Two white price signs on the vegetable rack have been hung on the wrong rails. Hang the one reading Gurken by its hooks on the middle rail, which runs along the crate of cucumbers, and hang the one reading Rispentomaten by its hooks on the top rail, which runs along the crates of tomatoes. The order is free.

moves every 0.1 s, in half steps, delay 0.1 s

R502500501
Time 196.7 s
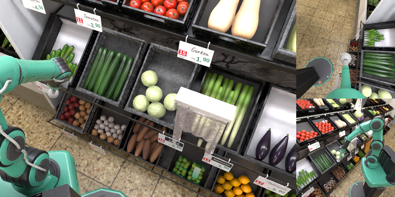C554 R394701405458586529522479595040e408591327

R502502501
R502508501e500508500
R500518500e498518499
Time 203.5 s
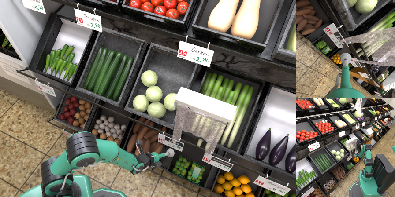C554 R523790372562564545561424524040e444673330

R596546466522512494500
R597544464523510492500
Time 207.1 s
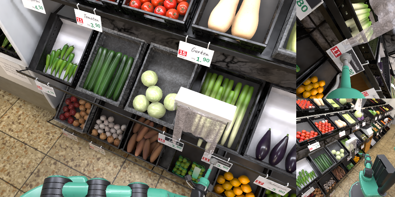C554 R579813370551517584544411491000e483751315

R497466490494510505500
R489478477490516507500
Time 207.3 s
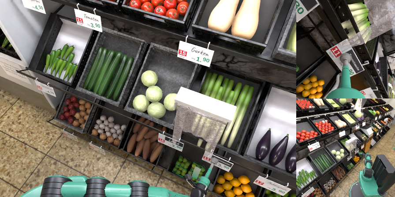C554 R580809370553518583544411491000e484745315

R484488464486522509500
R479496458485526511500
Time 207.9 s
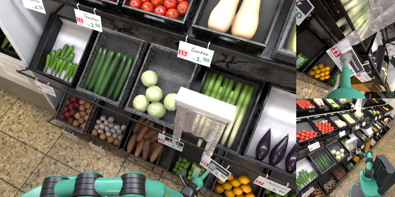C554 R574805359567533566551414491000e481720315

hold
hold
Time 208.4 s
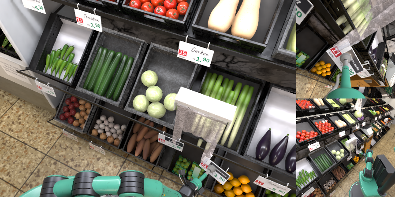C554 R573805357569535563552415491000e480717316

R505502504
R505504504
hold
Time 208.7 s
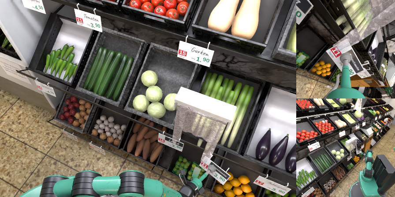C554 R574805358569535564552415491000e480717316

hold
hold
R479510502496502505500
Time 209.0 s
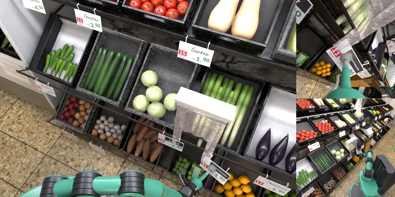C554 R574805358569535564552415491000e480718316

R452520502491502509500
R423526504488502513500
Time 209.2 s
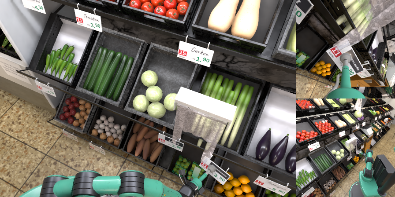C554 R572806358569536563553416491000e480717316

R404528507486502517500
R392524513484502516500
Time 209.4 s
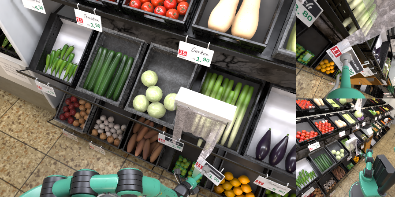C554 R565809358567542561556418494000e478712317

R388516518484502516500
R389506524487500515500
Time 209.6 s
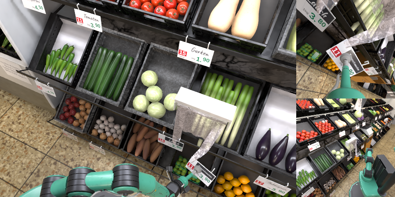C554 R553811359566549558561421498000e475706319

R393494529488498513500
R395484536489498512500
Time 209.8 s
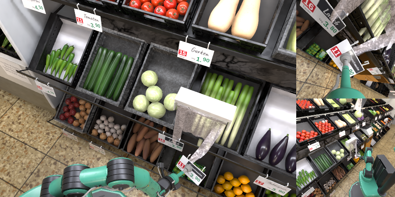C554 R542812361563555555565424501000e471700322

R398474542492496511500
R403462549493496510500
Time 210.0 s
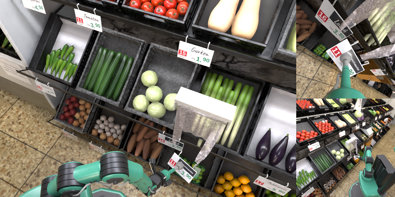C554 R531810364560559553568427505000e466694326

R410454553495494506500
R417444556495494504500e413438518
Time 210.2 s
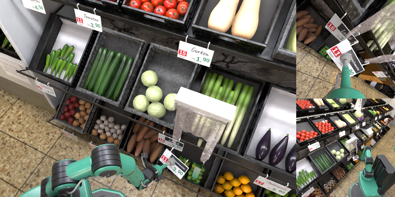C554 R520806369558563552570429507000e459687329

R425438559499492502500
R432432564500492500500
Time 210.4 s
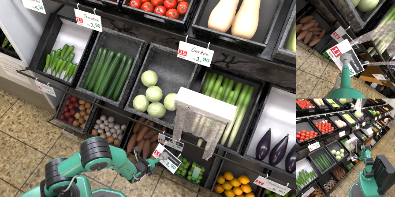C554 R511800375556564552571430510000e451681332

R438428566500492500500
R444426568501492498500
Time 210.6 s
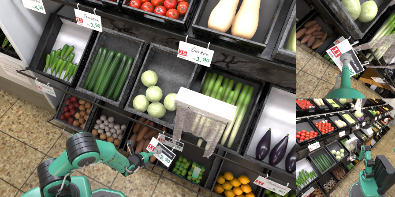C554 R504793381554564554571430512000e442675333

R450424570504492498500
R456422572505492496500
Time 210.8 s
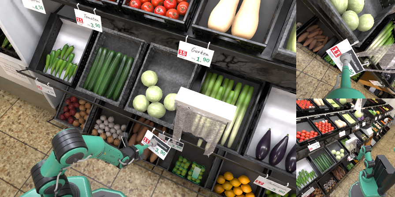C554 R498785388553564555570430513000e433670333

R460418572506492495500
R465416576507492493500
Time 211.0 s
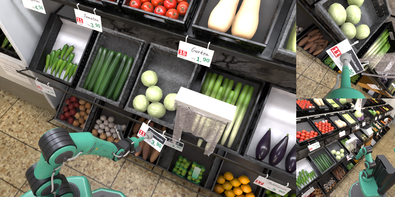C554 R493777395553562558569429514000e426667332

R469418577509492494500
R474418577509492494500
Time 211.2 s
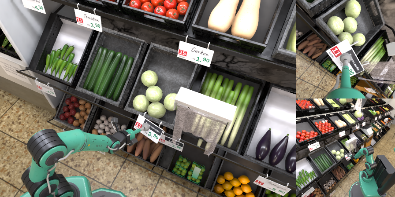C554 R489768402553559561566427514000e420665330

R478416578510492493500
R483416579510492493500
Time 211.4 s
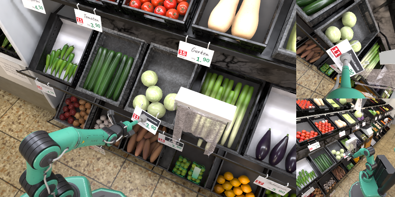C554 R486760410552556564565425513000e416663328

R486416581511492491500
R492416583511492491500
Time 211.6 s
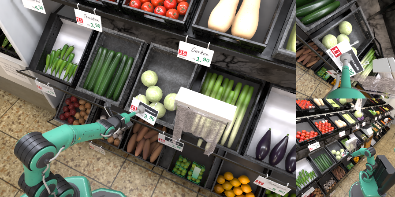C554 R484751418552552568562423512000e414663327

R494418584513492489500
R498418585514494491500
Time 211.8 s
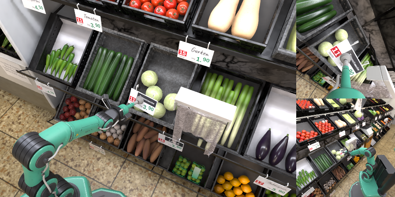C554 R483742426552548571559420511000e413662327

R502422586514494491500
R507422589515494489500
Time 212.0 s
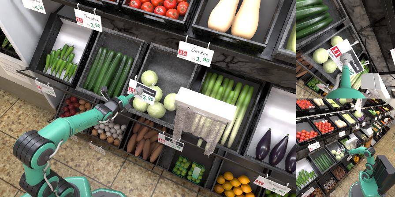C554 R483734434552543574556418508000e413662329

R512426590517494490500
R516430588518496488500
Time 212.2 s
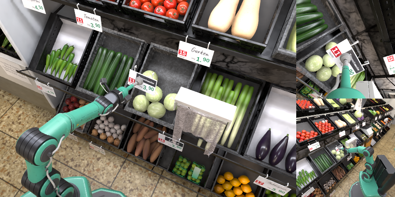C554 R484725443551537578553415505000e415663332

R518436582517496490500
R516452566514498491500
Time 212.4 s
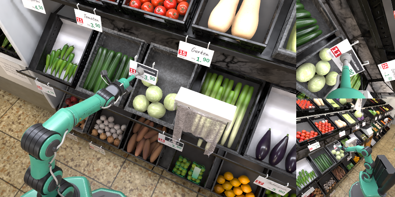C554 R485718452551530580550413501000e416664337

R514466549510498493500
R507484527
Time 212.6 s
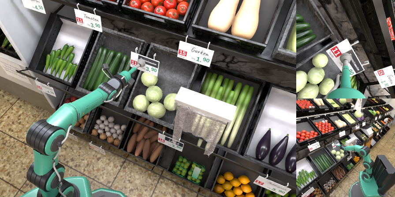C554 R487712459551524582547412497000e418666341

hold
hold
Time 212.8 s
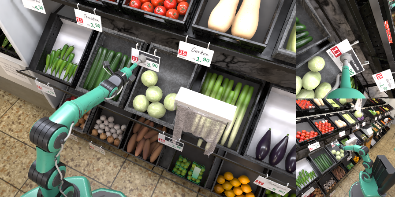C554 R488710462551522583545411495000e419667342

hold
hold
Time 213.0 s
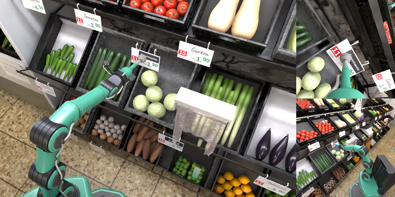C554 R488710462551521583545411495000e419667343

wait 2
R504504505
hold
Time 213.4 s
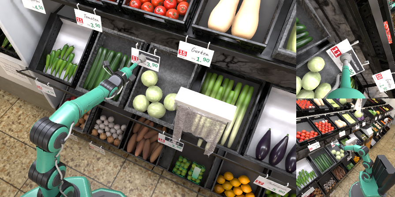C554 R488710462551521583545411495000e419667343

hold
hold
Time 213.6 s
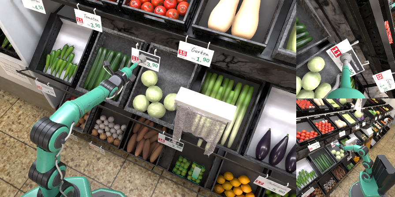C554 R488711462551522583545411495000e419667343

R502500504e493488485
R502492504e493480485
R502480504e492470484
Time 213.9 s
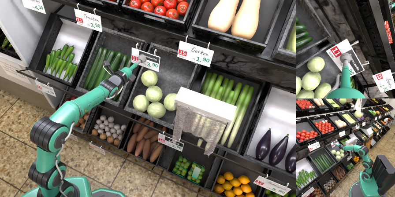C554 R488710462551521583545411495000e419666343

R500466503e490460483
R500454503e490454480
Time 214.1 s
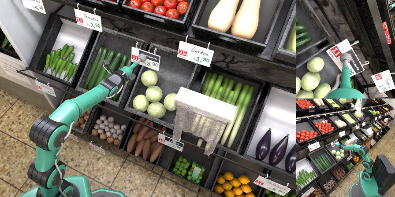C554 R488708462551522583545411495000e419664343

R502454504e491452481
R504460505e492454484
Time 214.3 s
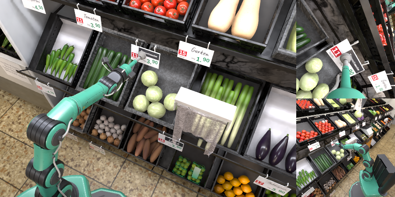C554 R488704462551521583545411495000e419660343

R504464505e492454484
R502466504e492454484
